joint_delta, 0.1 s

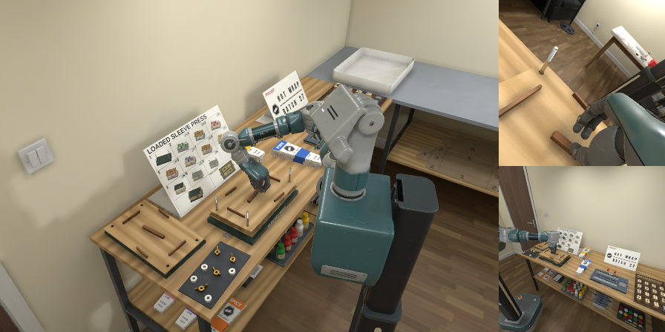R joints 71 74 -88 95 -77 108 31, 352 -391 97, -2 2 -100, -99 15 3, 12, tips 15 34 124, 23 62 125, 6 61 125, -10 43 56, -22 41 51. Torso joints 713. Base. Camera 107 688 1062, 20 -76 -61, -97 -25 0

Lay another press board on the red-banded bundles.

R495556495543441517399524t500485500i500513500m500513500r500499504l500499504 B500500500
